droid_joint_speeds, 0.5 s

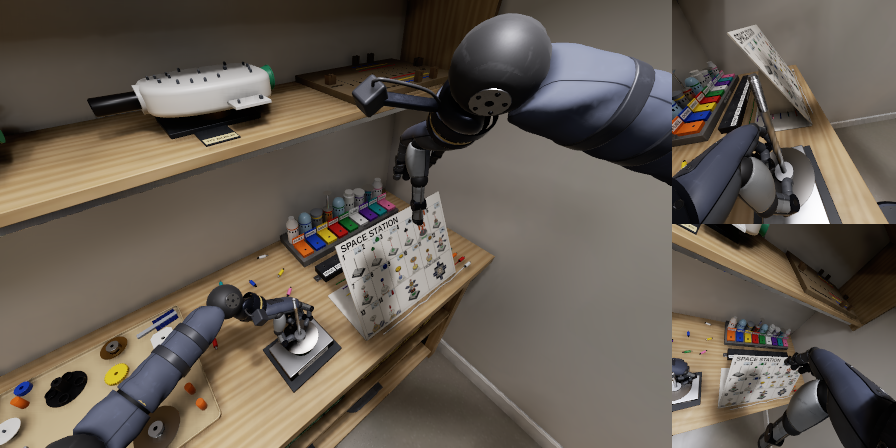R joints 106 42 -76 117 -104 97 -108, 493 -129 527, 0 0 -100, 100 0 0, 96, tips 15 -12 123, 21 106 124, 4 106 125, -13 107 122, -28 104 102. L joints 23 25 -35 82 70 -60 -16, 495 75 95, -30 -35 -89, -74 67 -1, 21, tips 16 -22 106, 17 -72 106, 6 -44 72, -10 -40 63, -21 -39 57. Torso joints 874. Base. Head -2 41. Camera 135 -3 775, 76 -3 -65, -3 -100 0

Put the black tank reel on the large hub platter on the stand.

[0.00, 0.00, 0.00, 0.00, 0.00, 0.00, 0.00, 0.00, 0.000, 0.000, 0.000, 0.000, 0.000, 0.000, 0.000, 0.000, 0.000, 0.000, 0.000, 0.000, 0.000, 0.000, 0.000, 0.01, 0.01, 0.01, 0.04, 0.00, -0.02, 0.03, 0.74, 0.000, 0.012, 0.002, 0.000, -0.009, 0.004, 0.000, 0.000, 0.007, 0.000, 0.000, 0.007, -0.001, 0.000, 0.005, 0.000, 0.000, 0.000, 0.000, 0.00, 0.00]
